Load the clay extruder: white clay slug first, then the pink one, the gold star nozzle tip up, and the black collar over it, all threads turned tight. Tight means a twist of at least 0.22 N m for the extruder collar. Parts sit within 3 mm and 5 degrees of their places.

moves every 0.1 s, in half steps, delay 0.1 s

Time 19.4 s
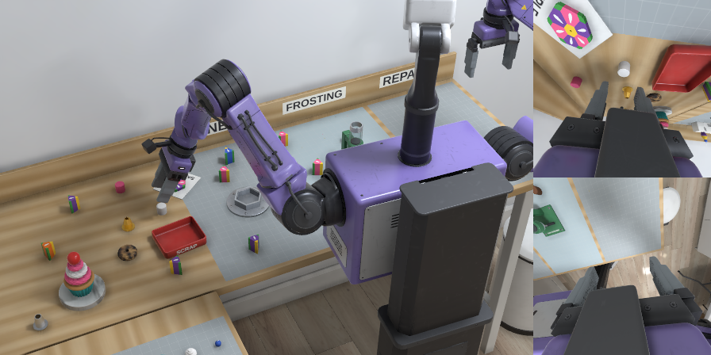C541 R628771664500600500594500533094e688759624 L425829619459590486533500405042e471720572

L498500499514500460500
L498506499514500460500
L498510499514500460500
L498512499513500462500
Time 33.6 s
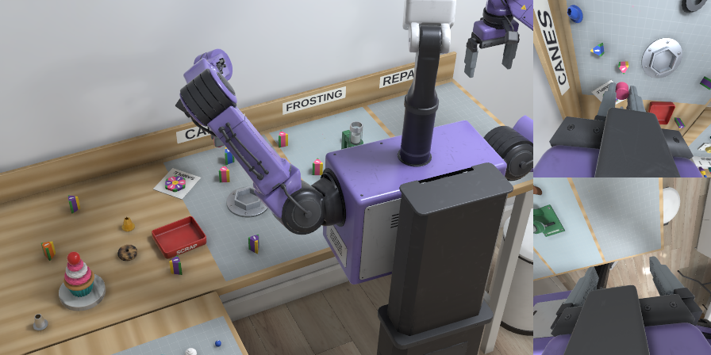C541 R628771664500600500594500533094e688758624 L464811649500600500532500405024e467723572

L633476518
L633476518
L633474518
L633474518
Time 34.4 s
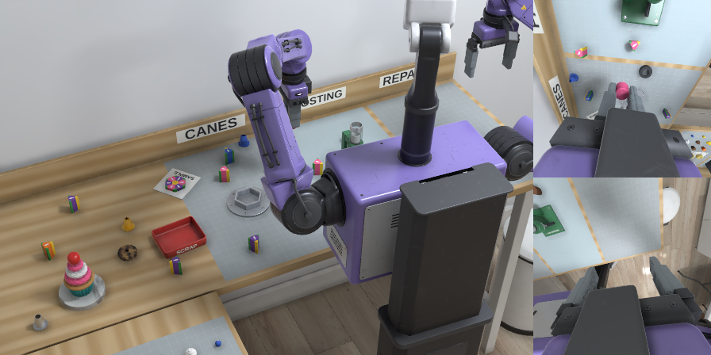C541 R628771664500600500594500533094e688758624 L511802655499600500532500405024e490715581

L633476518
L629474518
L617478515
L601482513
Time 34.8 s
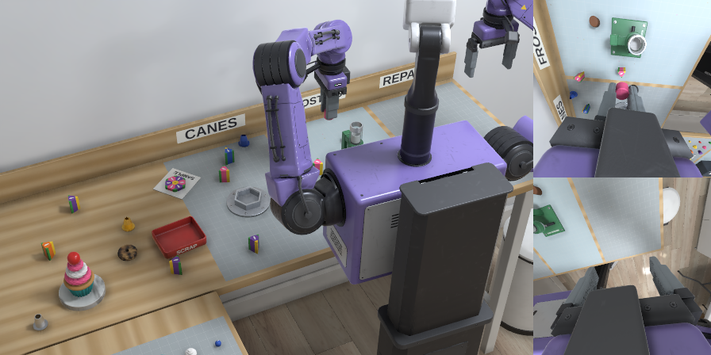C541 R628771664500600500594500533094e688758624 L534798659500600500532500405024e502715586

L570496509
L543510507
L518512503
hold
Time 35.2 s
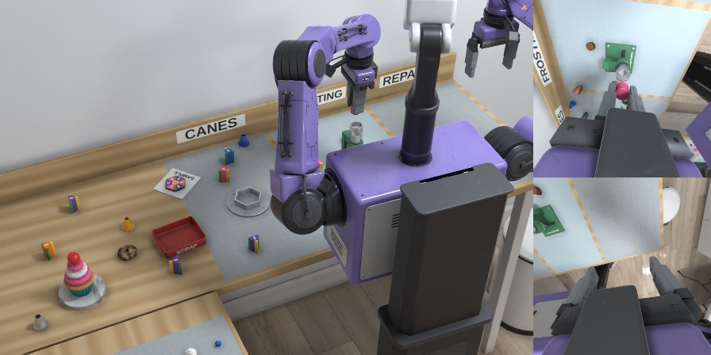C541 R628771664500600500594500533094e688758624 L549796661500600500532500405024e511717590

L500502500
hold
hold
L498518499
L498536499
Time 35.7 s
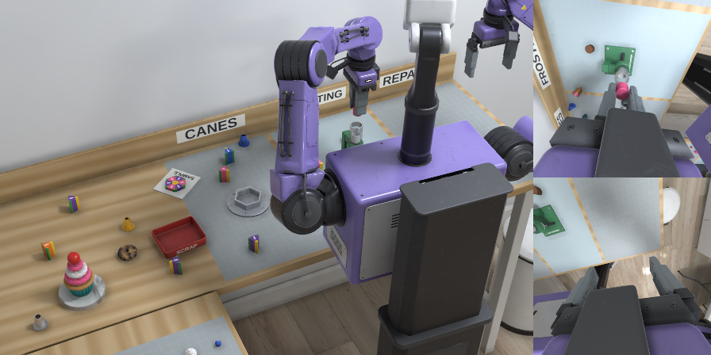C541 R628771664500600500594500533094e688759624 L549797661500600500532500405024e511717590

L498548499
L500546500
L500538500
L500530500
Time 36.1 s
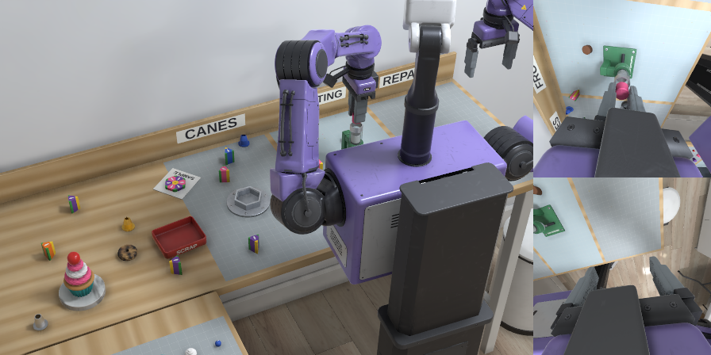C541 R628771664500600500594500533094e688759624 L549804661500600500532500405024e512718592

L498518499
hold
L500502500
hold
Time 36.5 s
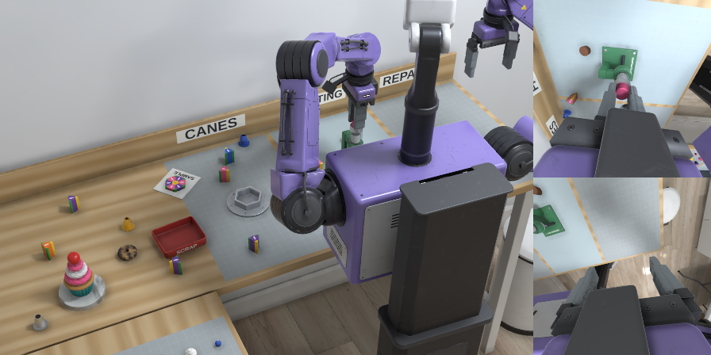C541 R628771664500600500594500533094e688759624 L549808661500600500532500405024e512719594

hold
L500500500500500500509
hold
hold
hold
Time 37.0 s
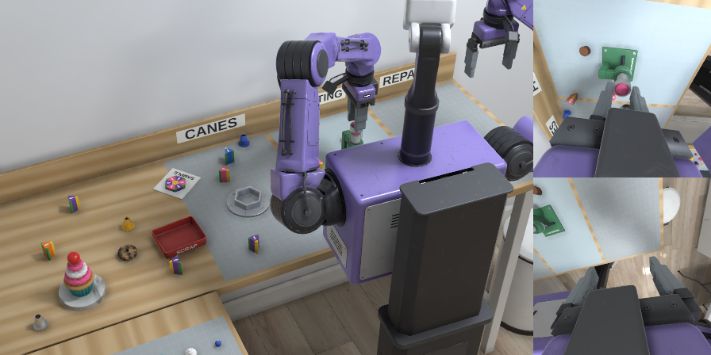C541 R628771664500600500594500533094e688759624 L549808661500600500532500405033e512719594

L498488499
L496466498
L481446492500500500507
L454434481
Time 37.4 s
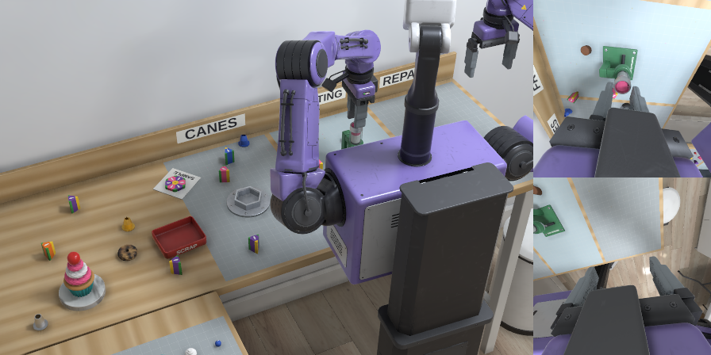C541 R628771664500600500594500533094e688759624 L549805661500600500532500405033e512719593

L422448468
L397476460
L383506454
L379520453
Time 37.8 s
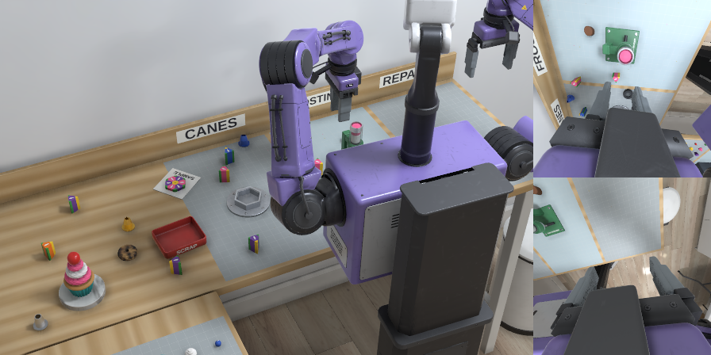C541 R628771664500600500594500533094e688759624 L535797655500600500532500405040e504714585

L377524452
L377526452
L377526452
L377526452
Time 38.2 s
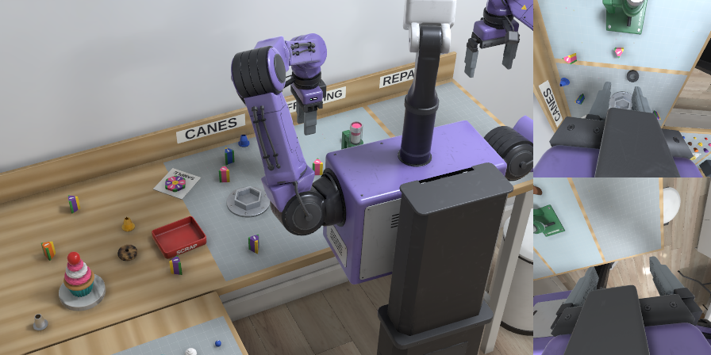C541 R628771664500600500594500533094e688759624 L514802647501600500532500405040e491712576

L377526452
L377526452
L377526452
L376524454
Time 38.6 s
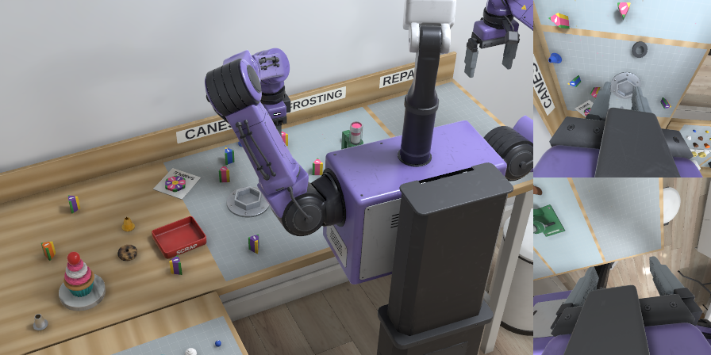C541 R628771664500600500594500533094e688759624 L493806639501600500532500405040e479714566

L376524454e419542439
L377524452e379586425
L375526451e350638413
L373528452e353680410
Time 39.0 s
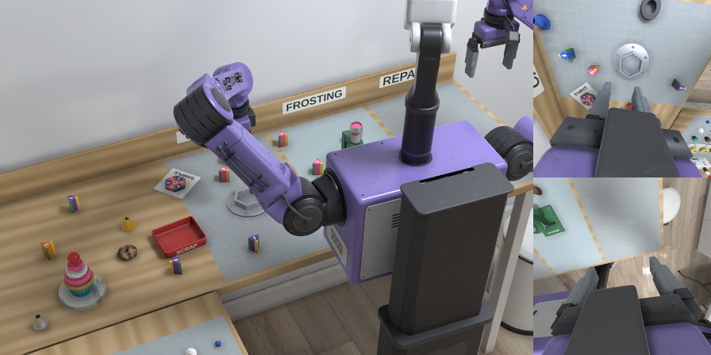C541 R628771664500600500594500533094e688759624 L472810630501600500532500405040e464722555

L372528454e380704419
L374526455e415710429
L376526454e449698445
L375526451
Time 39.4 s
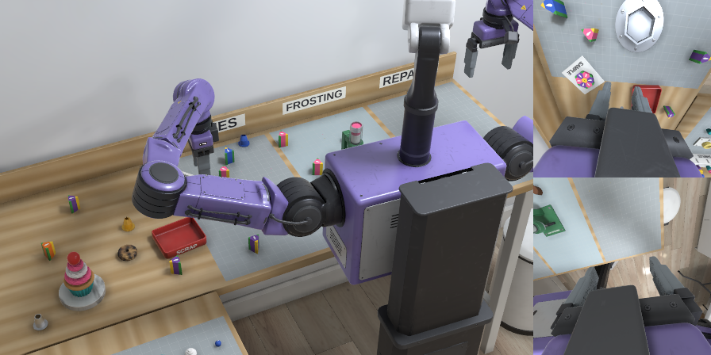C541 R628771664500600500594500533094e688759624 L450814622501600501532500405040e442755540

L373528451e495632465
L373528451499498502500e505592472
L373528451e508556475
L376526449e506524479
